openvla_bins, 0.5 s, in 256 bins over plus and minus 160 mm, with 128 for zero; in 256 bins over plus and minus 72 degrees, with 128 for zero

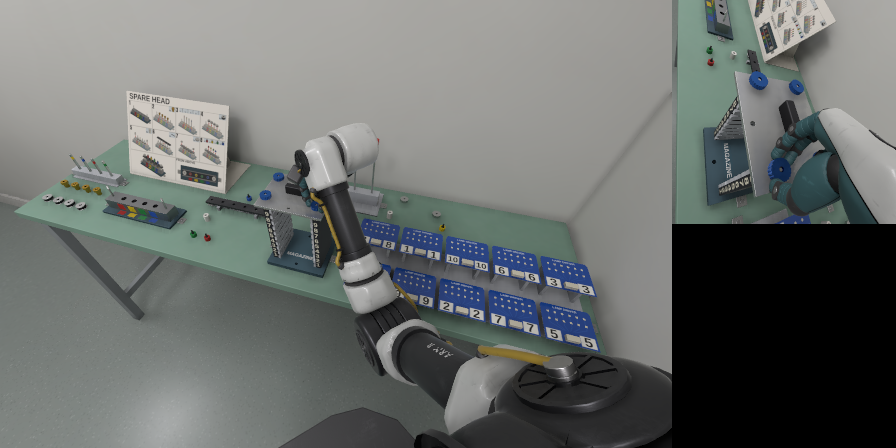R -46 -46 705, -1 70 71, -57 -59 57, 19, tips 12 29 124, 25 62 125, 6 64 125, -10 40 61, -21 40 55. Base. Head -28 45. Camera 713, 0 -70 -71

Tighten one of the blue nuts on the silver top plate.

128 128 128 128 136 135 11 131 137 123 127 123 126 128 123 126 128 129 126 127 129 125 128 128 128 128 128
